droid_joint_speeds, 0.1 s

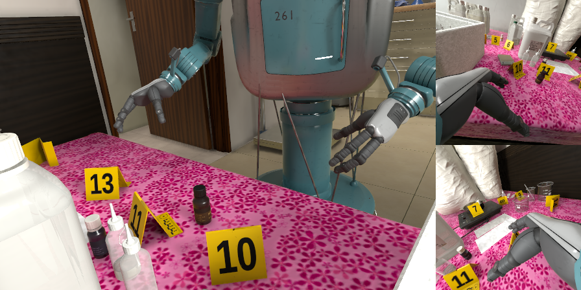R joints -35 21 9 140 -29 -47 132, 381 -371 182, 76 22 -61, 20 -97 -9, 96, tips 15 -12 123, 21 106 124, 4 106 125. L joints -4 41 -28 127 33 -31 54, 359 87 125, -11 -77 -63, -99 4 13, 96, tips 15 12 123, 21 -106 124, 4 -106 125. Torso joints 99. Camera 948 65 363, -86 -36 -35, -35 93 -9

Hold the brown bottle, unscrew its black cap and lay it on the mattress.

[-0.06, 0.01, 0.04, 0.09, -0.02, 0.01, 0.05, 0.00, 0.000, 0.000, 0.000, 0.000, 0.000, 0.000, 0.000, 0.000, 0.000, -0.08, -0.05, 0.11, 0.12, -0.09, -0.07, -0.06, 0.00, 0.000, 0.000, 0.000, 0.000, 0.000, 0.000, 0.000, 0.000, 0.000, -0.042]
